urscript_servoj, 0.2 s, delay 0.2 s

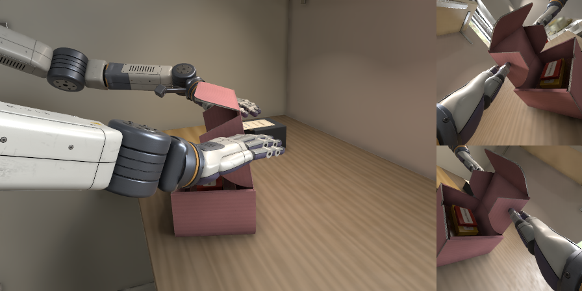R joints 73 52 -100 89 -4 -6 85, 664 -187 934, 40 27 -88, 73 49 48, 30, tips 57 103 75, 26 143 97, 5 153 102, -18 145 97, -40 123 85. L joints 57 23 -51 46 114 -49 -74, 732 115 931, 23 -41 -88, -43 77 -47, 31, tips 59 -103 74, 26 -144 96, 5 -153 102, -17 -145 97, -40 -123 85. Torso joints 757. Base. Camera 538 -648 1181, 21 92 -33, 97 -23 -4
servoj([1.2658, 0.9005, -1.7452, 1.5532, -0.0622, -0.1066, 1.4825]) # right
rq_move(176) # right
set_thumb([0.057, 0.103, 0.075]) # right
set_index([0.026, 0.143, 0.097]) # right
set_middle([0.005, 0.153, 0.102]) # right
set_ring([-0.018, 0.145, 0.097]) # right
set_little([-0.040, 0.123, 0.085]) # right
servoj([0.9974, 0.4055, -0.8985, 0.7995, 1.9893, -0.8565, -1.2955]) # left
rq_move(173) # left
set_thumb([0.059, -0.103, 0.074]) # left
set_index([0.026, -0.144, 0.096]) # left
set_middle([0.005, -0.153, 0.102]) # left
set_ring([-0.017, -0.145, 0.097]) # left
set_little([-0.040, -0.123, 0.085]) # left
set_torso([0.757])
set_base([0.000, 0.000, 0.0000])

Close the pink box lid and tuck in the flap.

servoj([1.2118, 0.9237, -1.7258, 1.5491, -0.1058, 0.0284, 1.4340]) # right
rq_move(177) # right
set_thumb([0.056, 0.104, 0.074]) # right
set_index([0.027, 0.142, 0.099]) # right
set_middle([0.004, 0.153, 0.102]) # right
set_little([-0.039, 0.123, 0.085]) # right
servoj([0.9715, 0.4044, -0.8690, 0.7542, 2.0261, -0.9933, -1.4385]) # left
rq_move(178) # left
set_thumb([0.055, -0.104, 0.075]) # left
set_index([0.028, -0.142, 0.097]) # left
set_middle([0.004, -0.153, 0.102]) # left
set_ring([-0.017, -0.145, 0.098]) # left
set_base([0.000, 0.000, 0.0001])
